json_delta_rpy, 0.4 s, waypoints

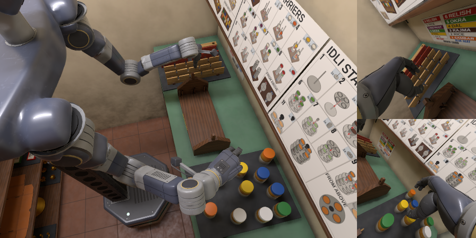R 479 -264 242, 32 20 -93, 80 48 37, 71, tips 15 4 125, 23 90 126, 6 90 125, -10 40 66, -21 39 60. L 525 286 183, 2 10 -100, -43 -90 -9, 38, tips 15 -22 124, 23 -74 125, 6 -76 125, -10 -40 66, -21 -39 59. Base. Camera 308 -485 944, 6 52 -85, 97 -22 -6

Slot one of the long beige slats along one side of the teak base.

{"right": {"position": {"x": 0.2, "y": -0.1, "z": -0.2}, "grip": 0.75, "thumb": {"thumb_x": 0.1, "thumb_y": -0.8, "thumb_z": 0.0}, "index": {"index_x": 0.0, "index_y": -0.2, "index_z": 0.0}, "middle": {"middle_x": 0.2, "middle_y": 0.3, "middle_z": 0.0}, "ring": {"ring_x": -0.8, "ring_y": 0.2, "ring_z": 0.3}, "little": {"little_x": -0.2, "little_y": 0.0, "little_z": -0.3}}, "left": {"position": {"x": 4.5, "y": 21.5, "z": -37.2}, "rotation": {"roll": -2.2, "pitch": 3.8, "yaw": 15.4}, "grip": 0.29, "thumb": {"thumb_x": -0.2, "thumb_y": -4.7, "thumb_z": 0.1}, "index": {"index_x": 0.0, "index_y": 7.0, "index_z": 0.4}, "middle": {"middle_x": 0.0, "middle_y": 6.7, "middle_z": 0.3}, "ring": {"ring_x": 0.0, "ring_y": 0.0, "ring_z": 0.8}, "little": {"little_x": 0.5, "little_y": 0.0, "little_z": 0.3}}, "base": {"forward": 0.1, "left": 0.0, "turn_left": 0.0}}
